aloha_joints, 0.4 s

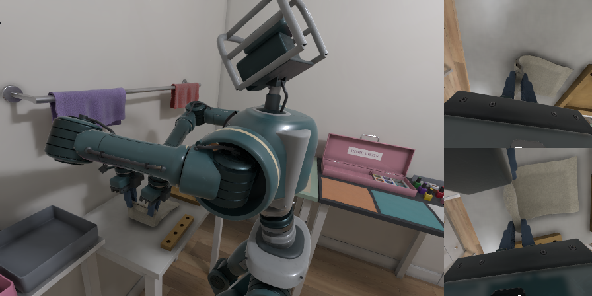R joints 91 1 -110 102 -105 74 -75, 364 62 79, 20 -2 -98, 1 -100 3, 13. L joints 97 18 -119 87 -74 65 63, 458 63 80, -11 -3 -99, 1 -100 3, 12. Torso joints 393. Base. Camera -58 582 586, 32 -88 -36, -92 -38 10
[1.697, 0.315, -2.076, 1.523, -1.291, 1.131, 1.091, 0.11, 1.590, 0.009, -1.925, 1.777, -1.827, 1.290, -1.315, 0.12, 0.393, 0.000, 0.000, 0.000]

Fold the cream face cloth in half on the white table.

[1.704, 0.216, -2.058, 1.466, -1.276, 1.176, 1.140, 0.08, 1.615, 0.125, -1.929, 1.898, -1.859, 1.263, -1.294, 0.09, 0.393, 0.000, 0.000, 0.000]
